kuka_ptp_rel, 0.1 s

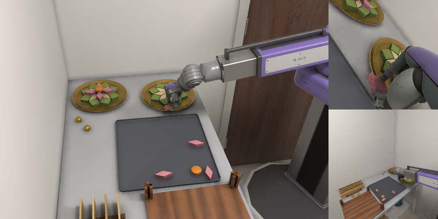R joints 20 80 105 -37 -70 79, 612 -303 897, 0 0 -100, 3 -100 0, 4, tips 15 30 122, 16 64 122, 7 32 70, -8 28 64, -17 31 56. Torso joints 696. Camera 1209 662 1753, -40 -68 -61, -87 49 2

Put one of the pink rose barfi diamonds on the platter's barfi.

PTP_REL {A1 2.22, A2 -0.06, A3 -5.6, A4 0.35, A5 1.34, A6 -1.87}
GRIP(0.0)
